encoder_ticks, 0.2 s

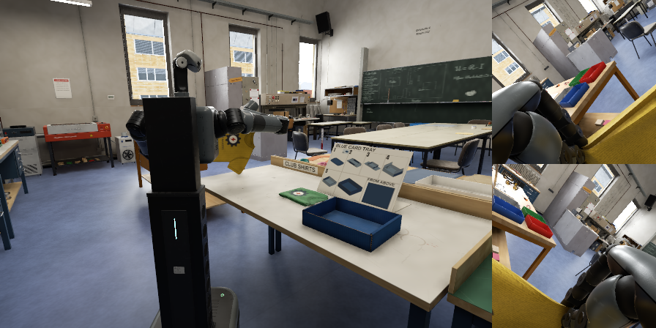R joints 56 65 -45 98 42 -51 49, 747 -254 1146, 42 4 -91, 91 5 42, 0, tips 15 37 124, 24 52 125, 6 54 126, -13 48 121. L joints 47 22 -23 101 4 -82 38, 707 124 1144, 41 2 -91, -91 -2 -41, 0, tips 13 -37 123, 24 -50 125, 6 -52 125, -13 -48 121. Torso joints 669. Base. Camera -1137 -360 1292, 97 7 -22, 6 -100 -2
2688,2790,1539,3158,2521,1462,2607,0,15,37,124,24,52,125,6,54,126,-13,48,121,2580,2301,1787,3191,2099,1116,2482,0,13,-37,123,24,-50,125,6,-52,125,-13,-48,121,669,0,0,2048

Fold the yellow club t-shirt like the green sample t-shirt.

2721,2764,1533,3145,2500,1415,2633,0,23,78,102,22,27,113,6,39,118,-13,47,121,2619,2319,1812,3139,2159,1151,2438,0,22,-75,102,22,-26,112,6,-39,118,-13,-48,121,668,0,0,2048
